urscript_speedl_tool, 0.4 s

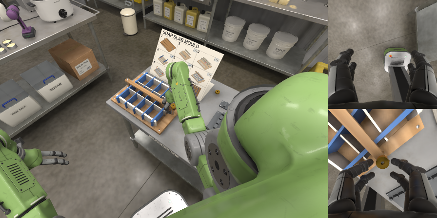R 54 676 473, 0 100 0, 97 0 24, 39, tips 18 -28 147, 18 27 146, -18 27 146, -18 -27 146. L -468 641 153, 0 100 0, 84 0 55, 126, tips 18 74 147, 18 -74 147, -18 -74 147, -18 74 147. Base. Head -33 55. Camera 769, 0 82 57, 100 0 0

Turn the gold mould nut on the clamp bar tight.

speedl(in_tool([0.002, 0.017, 0.000, 0.00, 0.00, -0.91]), a=5) # right
rq_move(176) # right
set_thumb([0.000, 0.000, 0.000]) # right
set_index([0.000, 0.000, 0.000]) # right
set_middle([0.000, 0.000, 0.000]) # right
set_ring([0.000, 0.000, 0.000]) # right
speedl(in_tool([0.000, 0.000, 0.000, 0.00, 0.00, 0.00]), a=5) # left
rq_move(0) # left
set_thumb([0.000, 0.000, 0.000]) # left
set_index([0.000, 0.000, 0.000]) # left
set_middle([0.000, 0.000, 0.000]) # left
set_ring([0.000, 0.000, 0.000]) # left
set_base([0.000, 0.000, 0.000])
set_head([0.00, 0.00])
